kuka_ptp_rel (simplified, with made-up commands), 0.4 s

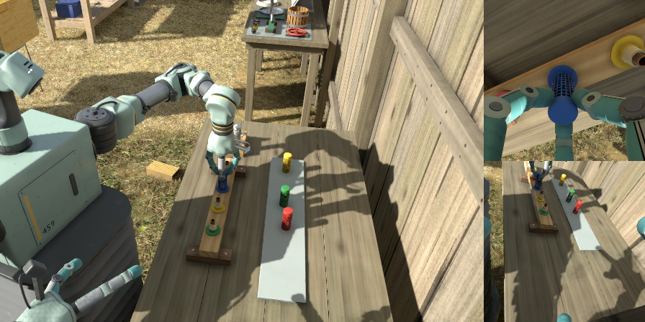R joints 40 53 0 130 -89 90 -125, 361 -164 281, 15 92 -35, 97 -20 -11, 142, tips 0 -82 147, 71 41 147, -71 41 147. L joints 84 86 -71 130 -126 124 -68, 315 408 116, 0 0 -100, 36 -93 0, 20, tips 0 17 145, 16 -10 145, -15 -9 146. Torso joints 353. Base. Camera 711 -477 877, -29 75 -59, 92 38 4

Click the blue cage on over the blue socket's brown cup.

R: PTP_REL {A1 0.12, A2 -0.05, A3 -0.21, A4 -0.24, A5 -0.07, A6 0.05, A7 -0.14}
L: PTP_REL {A1 -0.52, A2 -0.20, A3 -0.21, A4 -0.07, A5 -0.08, A6 -0.71, A7 0.48}
L: GRIP(4.9)
